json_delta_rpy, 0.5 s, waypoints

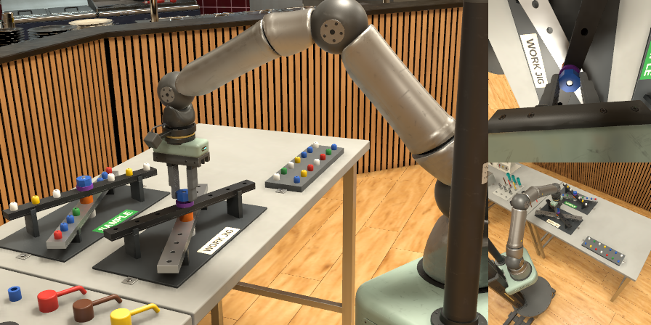R 507 324 901, 0 0 -100, 89 46 0, 31. Base. Camera -646 965 1422, 78 -54 -33, -58 -81 -4

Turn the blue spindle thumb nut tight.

{"arm": {"position": {"x": -0.1, "y": 0.0, "z": 0.9}, "rotation": {"roll": 0.0, "pitch": 0.0, "yaw": -58.8}, "grip": 0.00}, "base": {"forward": 0.1, "left": 0.0, "turn_left": 0.0}}
